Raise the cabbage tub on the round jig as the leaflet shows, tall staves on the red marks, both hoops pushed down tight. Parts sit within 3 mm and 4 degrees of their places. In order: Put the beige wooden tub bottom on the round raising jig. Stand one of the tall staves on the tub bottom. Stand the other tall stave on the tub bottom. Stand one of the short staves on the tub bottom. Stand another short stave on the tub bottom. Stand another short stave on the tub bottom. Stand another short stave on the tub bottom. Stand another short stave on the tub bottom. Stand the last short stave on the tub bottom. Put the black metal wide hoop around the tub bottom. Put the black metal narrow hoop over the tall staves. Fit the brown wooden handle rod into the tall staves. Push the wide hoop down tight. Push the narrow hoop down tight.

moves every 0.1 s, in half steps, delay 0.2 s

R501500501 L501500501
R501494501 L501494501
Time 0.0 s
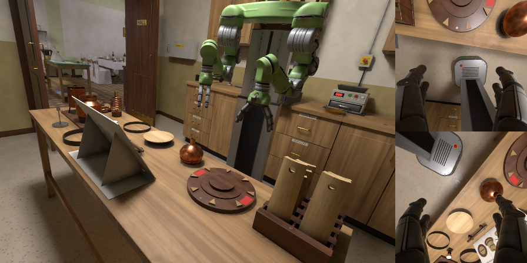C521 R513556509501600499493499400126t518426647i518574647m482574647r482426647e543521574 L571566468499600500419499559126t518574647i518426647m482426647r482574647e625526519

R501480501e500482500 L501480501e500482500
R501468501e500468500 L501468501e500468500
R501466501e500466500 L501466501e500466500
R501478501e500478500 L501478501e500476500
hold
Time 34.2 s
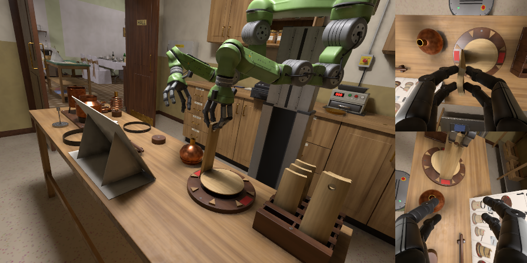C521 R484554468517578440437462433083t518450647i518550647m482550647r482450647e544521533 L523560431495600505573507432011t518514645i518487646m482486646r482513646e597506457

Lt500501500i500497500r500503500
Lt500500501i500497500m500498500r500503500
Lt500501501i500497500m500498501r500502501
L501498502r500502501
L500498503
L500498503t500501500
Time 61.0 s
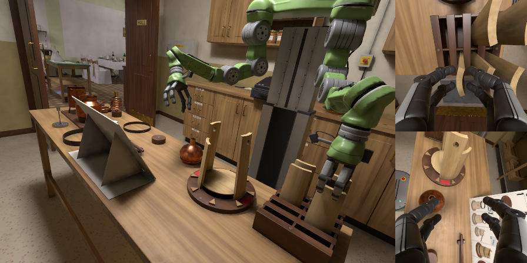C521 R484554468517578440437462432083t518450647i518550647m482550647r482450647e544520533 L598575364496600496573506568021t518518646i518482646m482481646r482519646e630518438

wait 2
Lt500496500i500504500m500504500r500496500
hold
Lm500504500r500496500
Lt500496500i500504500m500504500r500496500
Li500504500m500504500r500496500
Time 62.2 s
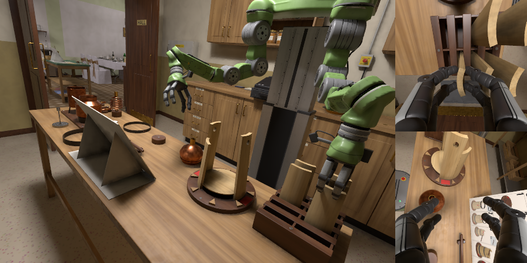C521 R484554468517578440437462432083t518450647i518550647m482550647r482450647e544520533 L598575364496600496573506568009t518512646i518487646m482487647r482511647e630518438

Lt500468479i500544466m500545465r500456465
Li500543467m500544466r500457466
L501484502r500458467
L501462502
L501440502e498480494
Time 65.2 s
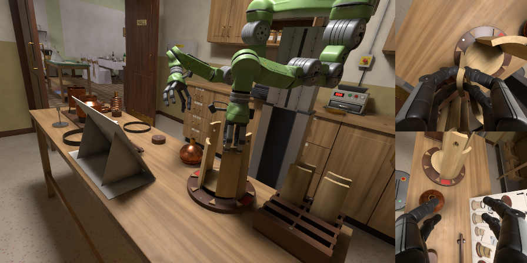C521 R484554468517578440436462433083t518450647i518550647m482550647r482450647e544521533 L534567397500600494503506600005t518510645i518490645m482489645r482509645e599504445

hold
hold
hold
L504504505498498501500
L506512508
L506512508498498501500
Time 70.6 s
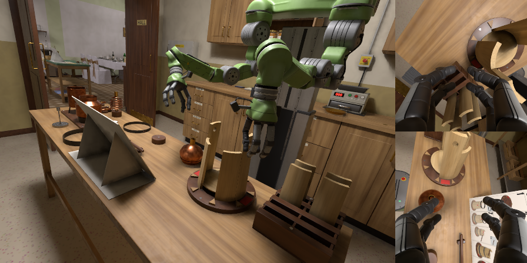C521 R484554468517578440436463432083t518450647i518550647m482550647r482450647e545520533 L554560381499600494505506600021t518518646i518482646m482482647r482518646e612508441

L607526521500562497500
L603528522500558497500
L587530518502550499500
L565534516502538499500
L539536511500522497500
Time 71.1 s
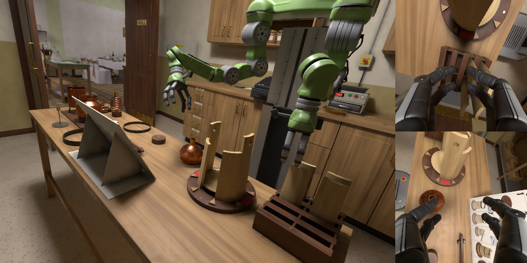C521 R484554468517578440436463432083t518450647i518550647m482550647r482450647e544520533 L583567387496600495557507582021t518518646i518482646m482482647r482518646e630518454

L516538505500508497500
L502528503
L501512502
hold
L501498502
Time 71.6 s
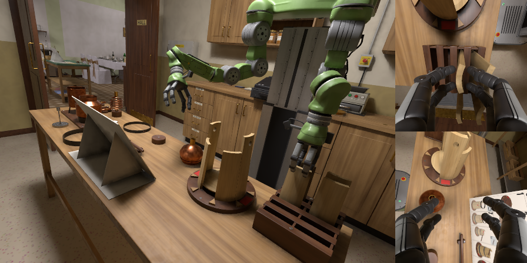C521 R484554468517579440436463433083t518450647i518550647m482550647r482450647e544520533 L590576388496600496568506573021t518518646i518482646m482482647r482518646e633522456

hold
Lt500496500i500505500m500505500r500496500
hold
Lt500496500i500505500m500505500r500496500
Lt500496500i500505500m500505500r500496500
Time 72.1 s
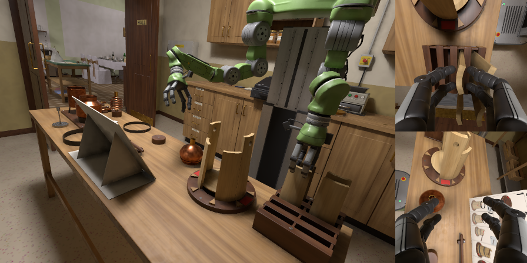C521 R484554468517579440436462433083t518450647i518550647m482550647r482450647e544520533 L590575388496600496568506573017t518516646i518484647m482484647r482517646e633522456

Lt500496500i500505500m500505500r500496500
Lt500498500i500505500m500505500r500496500
Lt500494498i500510496m500510496r500491497
Lt500481490i500528484m500528484r500472485
Lt500469480i500542468m500542468r500458469
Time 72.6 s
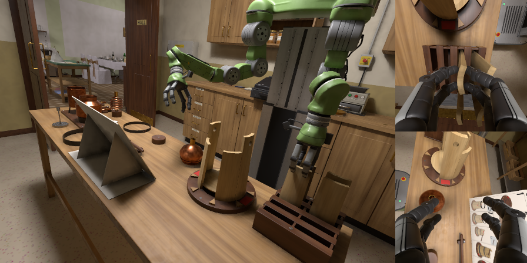C521 R484554468517579440436462433083t518450647i518550647m482550647r482450647e544520533 L590575388496600496568506573009t518513647i518488647m482488648r482513647e633522456

Lt500467477i500544464m500544464r500455464
Lt500468478i500544465m500544465r500456466
Lt501469479
L501486502r500457467
L503462500
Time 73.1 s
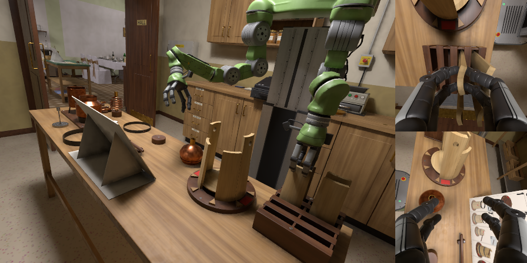C521 R484554468517579440436463433083t518450647i518550647m482550647r482450647e544520533 L590576388496600496568506573004t518510645i518490646m482490646r482511645e633522456

L501436502
L501418502
L473426498500498500500
L427454491500494500500
L392478485500490500500
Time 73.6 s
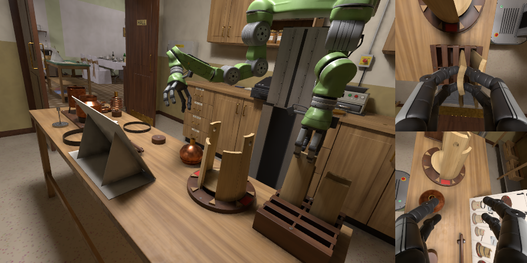C521 R485554468517578440436462433083t518450647i518550647m482550647r482450647e544520533 L587560388496600495568506573004t518510645i518490646m482490646r482511645e631515454

L381492483500488500500
L378496486501488502500
L380496492500490503500
L380498502497492502500
L382502510
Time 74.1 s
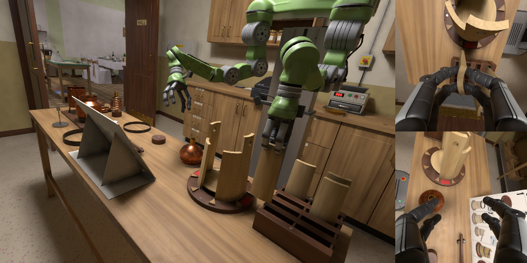C521 R484554467517579441436463433083t518450647i518550647m482550647r482450647e544520533 L555557384497600496560505580004t518510645i518490646m482490646r482511645e611506441

L385506528498502504500
L393512547498508504500
L409520562498512501500
L433526570500514503500
L466530561498512504500
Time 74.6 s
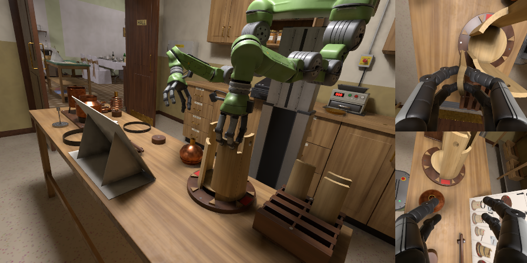C521 R484554468517579440436463433083t518450647i518550647m482550647r482450647e545520533 L525560393498600496563505578004t518510645i518490646m482490646r482511645e591498439

L499532541
L513524520
L509510505501500502500
L504502499
hold
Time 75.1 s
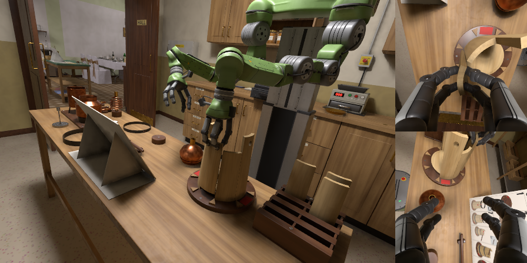C521 R484554468517578440436462433083t518450647i518550647m482550647r482450647e545520533 L522567402496600495567506574004t518510645i518490646m482490646r482511645e591503445

hold
hold
hold
L505504504498504501500
L505512506498506501500
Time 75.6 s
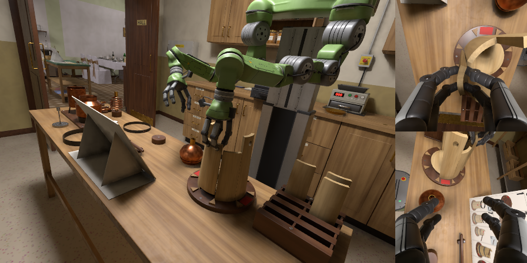C521 R484554468517578440436463433083t518450647i518550647m482550647r482450647e544520533 L521567402496600495567506574004t518510645i518490646m482490646r482511645e591503444

L505514506
L506512505
L505506504
L504502502
hold
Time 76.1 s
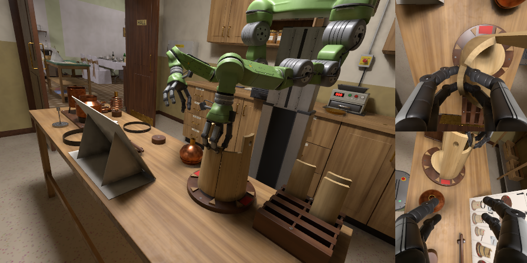C521 R484554468517578440436463433083t518450647i518550647m482550647r482450647e544520533 L522571403495600495569507572004t518510645i518490646m482490646r482511645e592506446

hold
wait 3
L503500500
L503502500
L503506500
L504508502
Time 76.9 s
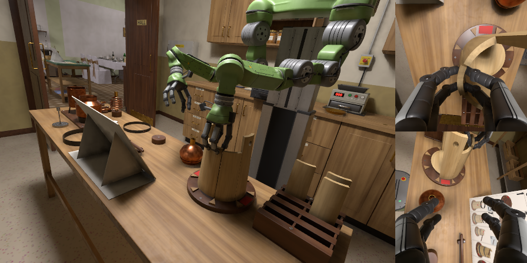C521 R484554468517578440436463433083t518450647i518550647m482550647r482450647e544520533 L522572403496600495569507572004t518510645i518490646m482490646r482511645e592506446

L504506502
L505502504
L506500505
Le504516502
L504498502
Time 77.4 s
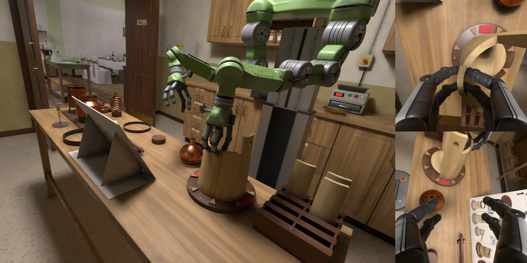C521 R484554468517578440436463433083t518450647i518550647m482550647r482450647e544520533 L523573404495600495569507572004t518510645i518490646m482490646r482511645e593507446

hold
hold
L503500500t500476486i500536476m500535476r500465477
Lt500491496i500514494m500514494r500486494
Lt500501500i500500501m500500501r500500501
Lt500501500i500499500m500499500r500501500
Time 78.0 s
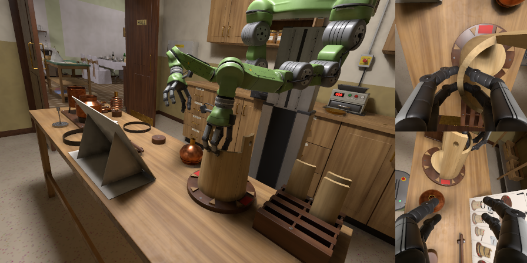C521 R484554468517578440436462433083t518450647i518550647m482550647r482450647e544520533 L523573404495600495569507572005t518511645i518490646m482490646r482511646e593508446

Lt500501500i500499500m500499500r500501500
Lt500501499i500498499m500499499r500501499
Lt500503499i500497499m500497499r500503499
Lt500503499i500497499r500503499
Lt500502500i500498500
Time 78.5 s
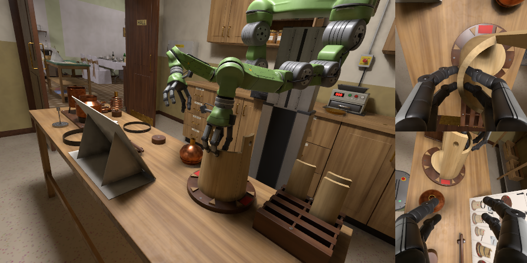C521 R484554468517578440436463433083t518450647i518550647m482550647r482450647e544520533 L523574404495600495569507572012t518514645i518487646m482487646r482514646e593508446

Lt500501501i500497501m500496501r500502501
Lt500501502i500497501
L502498499t500502501r500502501
L499498498
L499498498m500499500
L500494497
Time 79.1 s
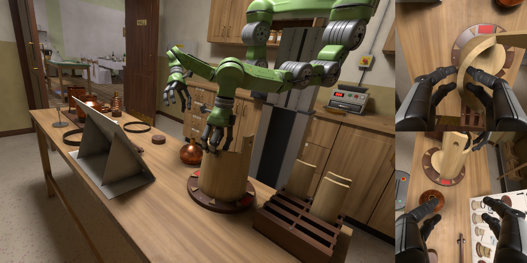C521 R484554468517578440436462433083t518450647i518550647m482550647r482450647e544520533 L523574404495600495569507572019t518517646i518482646m482482647r482518646e592508446

L503478498
L505458494498498501500
L514446466498492501500
L530446437500484500500
L554454423503486500500
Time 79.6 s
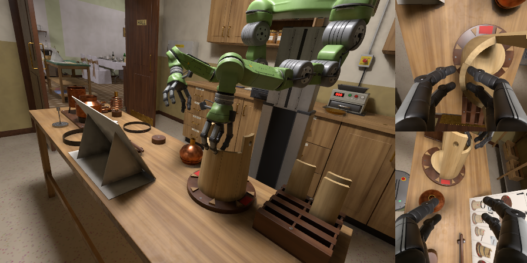C521 R484554468517578440436463433083t518450647i518550647m482550647r482450647e544520533 L522567402495600494568508573020t518518646i518482646m482482647r482518646e593504444

L580464421502492499500
L603480433502498499500
L615490449500504500500
L623502466500506500500
L624510475500508497500
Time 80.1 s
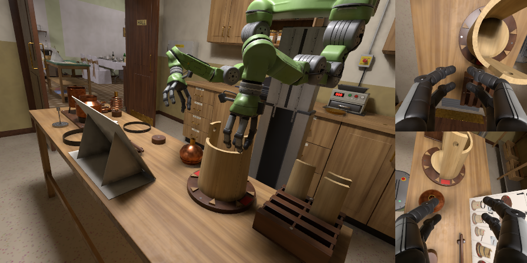C521 R484554468517578440436463433083t518450647i518550647m482550647r482450647e544520533 L542558382495600495562507578020t518518646i518482646m482482647r482518646e605503438

L625516479500508497500
L625518482500508497500
L625522485502508499500
L623526486502508499500
L620528488500508497500
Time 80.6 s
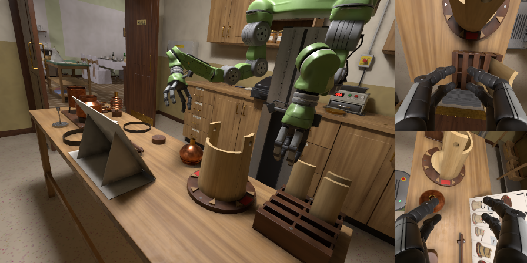C521 R484554468517578440436463433083t518450647i518550647m482550647r482450647e544520533 L576561376495600495567507574020t518518646i518482646m482482647r482518646e624511443

L609530491500508497500
L585532492499506498500
L559536495499504498500
L529536498
L508534501
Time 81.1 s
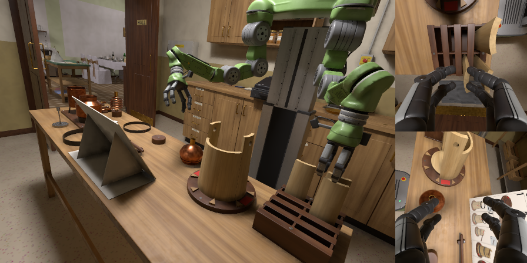C521 R485554468517578440436462433083t518450647i518550647m482550647r482450647e544520533 L604570373495600496572507569020t518518646i518482646m482482647r482518646e635518448

L501520502
L501504502500502500500
hold
hold
hold
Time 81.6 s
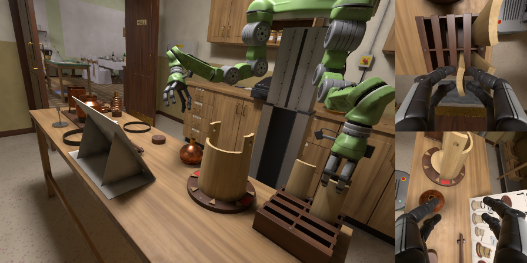C521 R484554468517579440436463433083t518450647i518550647m482550647r482450647e544520533 L606576373495600496573506568020t518518646i518482646m482482647r482518646e635519448

hold
L498500501
hold
hold
hold
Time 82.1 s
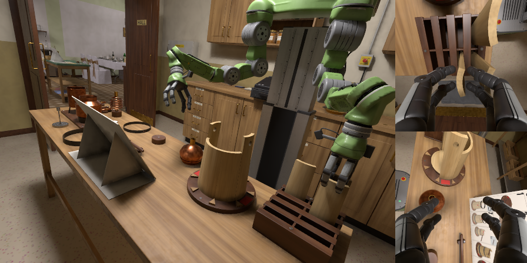C521 R484554468517579440436463433083t518450647i518550647m482550647r482450647e544520533 L606576373495600496573506568020t518518646i518482646m482482647r482518646e635519448

Lt500496500i500505500m500505500r500496500
hold
Li500505500m500505500r500496500
Lt500496501i500505500m500505500r500496500
Li500505500m500505500r500496500
Lt500496500i500502500m500505500r500496500
Lt501494497i500510496m500509496r500491497
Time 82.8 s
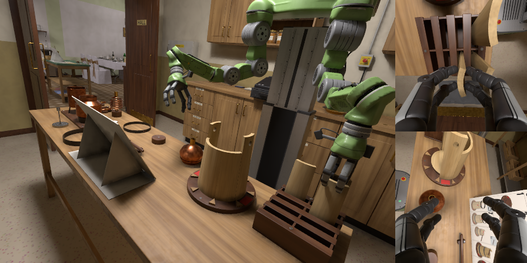C521 R484554468517579440436463433083t518450647i518550647m482550647r482450647e544520533 L606576373495600496573506568010t518513647i518488647m482488647r482514646e635519448

Lt501480489i500528484m500528484r500473485
Lt500470480i500543468m500542468r500458470
Lt500467478i500545464m500545464r500455465
Lm500544465r500456466
Lr500457467
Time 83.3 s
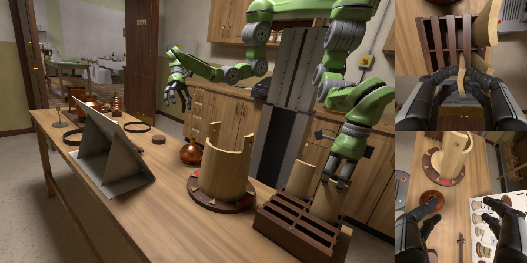C521 R484554468517579440436463433083t518450647i518550647m482550647r482450647e544520533 L606576373495600496573506568005t518510645i518490646m482490646r482511645e635520448

L501484502
L501462502
L500438503
L498418504
L480426523500512500500e492474503
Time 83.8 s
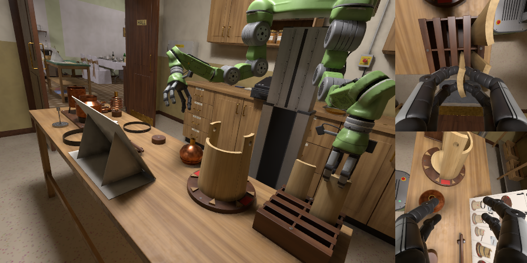C521 R484554468517579440436463433083t518450647i518550647m482550647r482450647e544520533 L606568373495600496573507568004t518510645i518490646m482490646r482511645e635516448

L448458558500536500500e490498523
L427484582502552499500e488508537
Re499498498 L423496590502560499500e488510537
L427502592502564499500
L437504589503564500500
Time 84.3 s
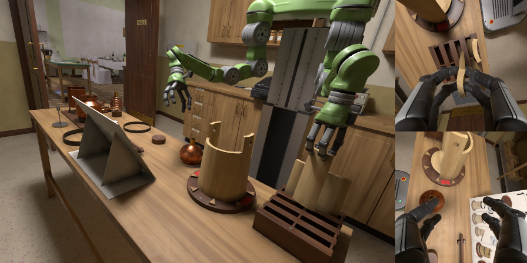C521 R484554468517579440436463433083t518450647i518550647m482550647r482450647e544520533 L592558388494600497592506539004t518510645i518490646m482490646r482511645e633515455

L445504586501564502500
L450504582501564502500
L453504579503566500500
L453504577502566499500
L453506569500564500500
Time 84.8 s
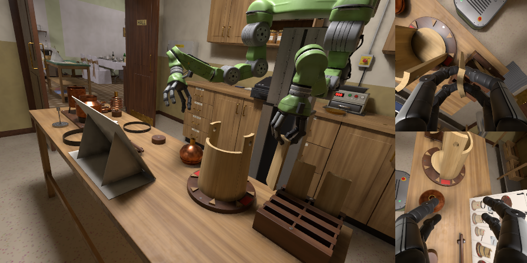C521 R484554468517579440436463433083t518450647i518550647m482550647r482450647e544520533 L576559411494600501598506479004t518510645i518490646m482490646r482511645e632517463

L450506563503564500500
L448504560503564500500
L444504556501562502500
L442502552501562502500
L441502551501562502500
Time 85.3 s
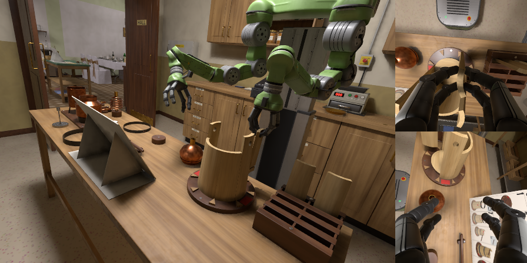C521 R484554468517579440436463433083t518450647i518550647m482550647r482450647e544520533 L561561428496600504568505427004t518510645i518490646m482490646r482511645e627518465

L441504548501562502500
L440504546500562500500
L441506541500560500500
L444512528500554503500
L457520510500538503500
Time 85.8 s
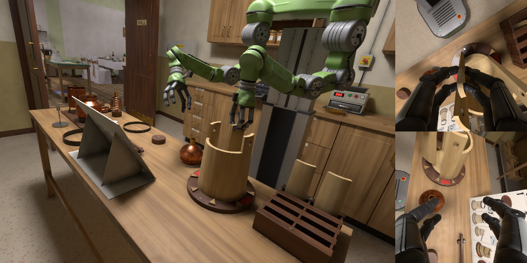C521 R484554468517579440436462433083t518450647i518550647m482550647r482450647e544520533 L544562441500600506515505401004t518510645i518490646m482490646r482511645e614519464

L475524491500516503500
L489520483
hold
L505500496
Le496508498
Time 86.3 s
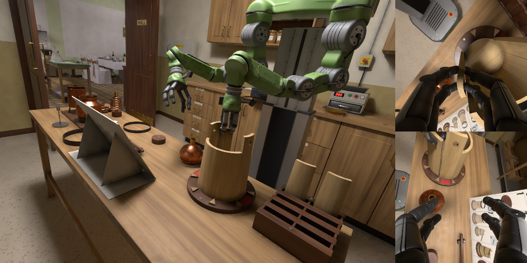C521 R484554468517579440436463433083t518450647i518550647m482550647r482450647e544520533 L537567440500600506498506400004t518510645i518490646m482490646r482511645e608521463

hold
hold
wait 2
L504498499
hold
L504498499
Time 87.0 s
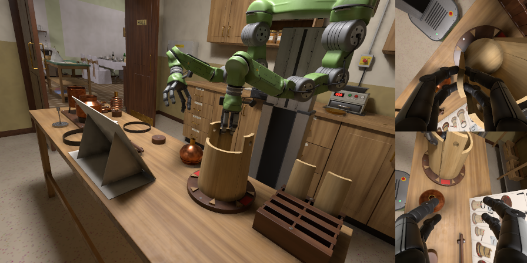C521 R484554468517578440436463433083t518450647i518550647m482550647r482450647e544520533 L537568440500600505498505400004t518510645i518490646m482490646r482511645e608522463

hold
hold
hold
L502504496502504499500
L501510494503506498500
L501512494
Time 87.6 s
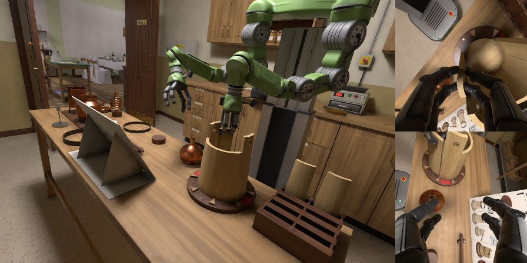C521 R484554468517578440436462433083t518450647i518550647m482550647r482450647e544520533 L537568439500600506497506400004t518510645i518490646m482490646r482511645e608522462

L502512496
L502506499
L502502499
hold
L504500499
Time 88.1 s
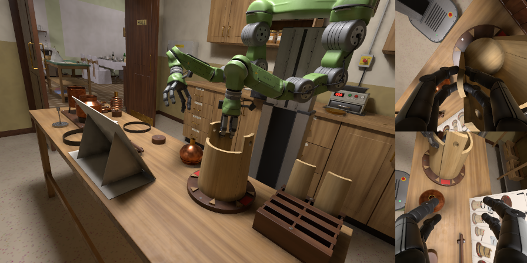C521 R484554468517578440436463433083t518450647i518550647m482550647r482450647e544520533 L536571438501600507496507400004t518510645i518490646m482490646r482511645e607522462

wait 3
L501500502
L501504502
L503506500t500469480m500544465
L503508500
L503506498
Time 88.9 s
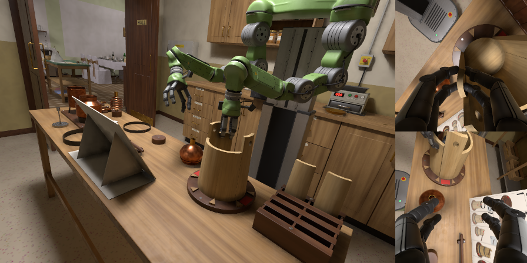C521 R484554468517578440436463433083t518450647i518550647m482550647r482450647e544520533 L536572438501600507496507400004t518510645i518490646m482490646r482511645e607523462

L503502498
L502500496
L502498496
L503498498
hold
